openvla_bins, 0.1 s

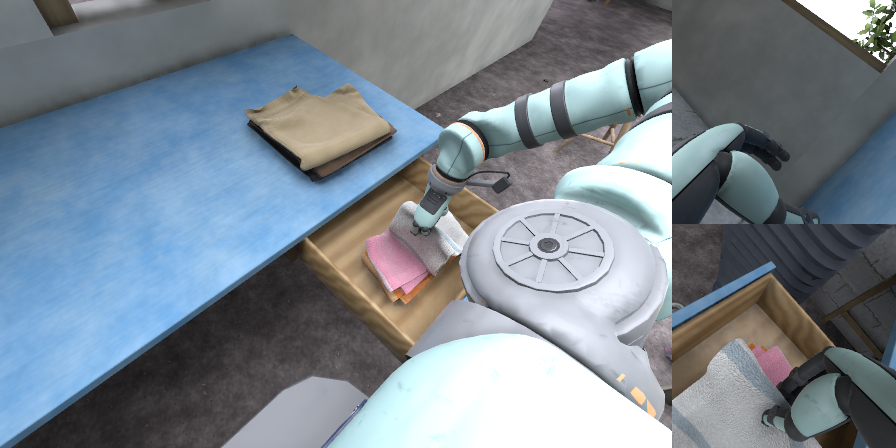R 187 6 652, 22 32 92, -69 72 -8, 3, tips 13 29 104, 18 44 105, 4 45 104. L -552 136 298, -54 -3 84, 42 86 30, 54, tips 13 -6 105, 18 -73 105, 3 -73 105. Base. Head -43 49. Camera 1356, 9 -58 -81

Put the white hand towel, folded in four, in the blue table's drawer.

124 133 130 128 128 128 0 128 128 128 128 128 128 128 128 128 128 128 128 128 128 128 171 128 128 128 128 128 128 128 128 128 128 128 128 128 128
